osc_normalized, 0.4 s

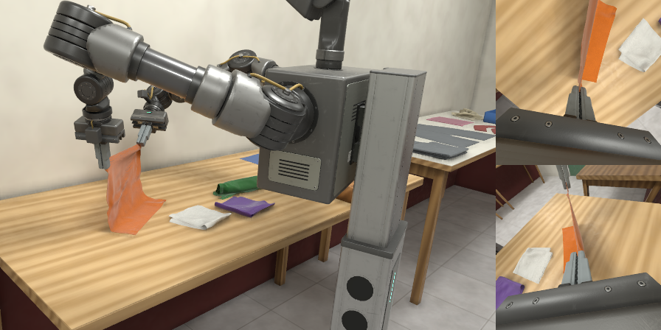R 644 -39 988, -27 76 -59, 94 33 0, 2. L 550 217 993, 6 -20 -98, -94 -33 0, 2. Base. Camera -280 1061 1346, 42 -86 -28, -89 -46 7

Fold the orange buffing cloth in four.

[0.138, 0.050, -0.114, -0.034, -0.017, -0.004, 0.91, 0.157, 0.055, -0.129, 0.000, 0.000, 0.000, 0.99, 0.000, 0.000, 0.000]
